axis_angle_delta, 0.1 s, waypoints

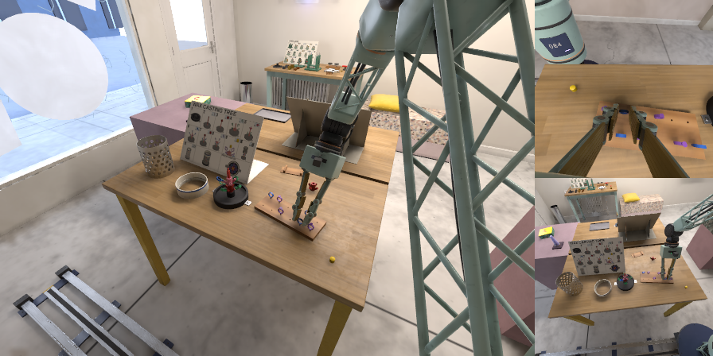R 656 101 51, -40 30 -87, 60 80 0, 27. Base. Camera 67 212 651, 80 1 -59, 2 -100 0

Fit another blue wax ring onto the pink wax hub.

position: 0.0 0.0 0.0; gripper: 0.0
base: 0.0 0.0 0.0
